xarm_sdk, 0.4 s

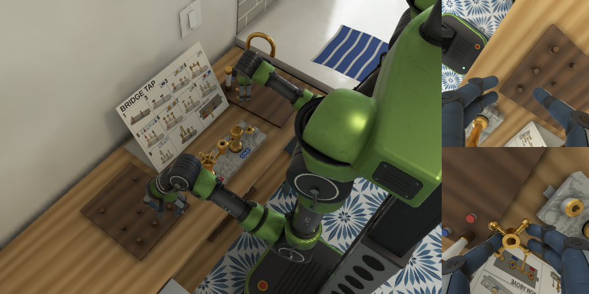R 561 -205 129, 1 -1 -100, -68 74 -1, 28, tips 0 -23 145, 12 22 146, -12 23 146. L 441 342 173, 0 0 -100, 83 55 0, 46, tips 0 32 145, 12 -31 147, -12 -30 146. Base. Camera -10 644 1262, 35 -44 -83, -78 -62 0
right.set_servo_cartesian([560.8, -204.8, 128.6, -179.2, 0.4, -137.4])
right.set_gripper_position(189)
right.move_thumb(0.0, -22.6, 144.9)
right.move_index(11.5, 22.0, 146.2)
right.move_middle(-11.5, 22.8, 146.4)
left.set_servo_cartesian([441.2, 341.7, 172.9, 180.0, -0.1, 123.4])
left.set_gripper_position(309)
left.move_thumb(0.0, 32.4, 145.4)
left.move_index(11.5, -30.7, 147.0)
left.move_middle(-11.5, -30.3, 146.4)
base.move(0.0, 0.0, 0.0)

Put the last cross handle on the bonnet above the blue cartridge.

right.set_servo_cartesian([508.3, -112.4, 175.2, -179.5, 0.3, -136.4])
right.set_gripper_position(88)
right.move_thumb(0.0, -12.3, 141.6)
right.move_index(11.5, 13.5, 144.0)
right.move_middle(-11.5, 13.6, 143.8)
left.set_servo_cartesian([441.1, 341.8, 172.9, 180.0, 0.0, 123.4])
left.move_index(11.5, -30.8, 146.5)
left.move_middle(-11.5, -31.0, 146.1)
